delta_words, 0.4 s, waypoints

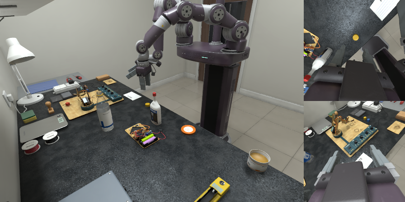R -172 351 1052, -86 51 1, 1 0 100, 94. L -64 386 913, 0 100 -1, 40 1 92, 56. Camera 1286, -3 47 88, 100 7 0

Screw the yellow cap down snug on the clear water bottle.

R down 81 L right 1 down 93 away 3
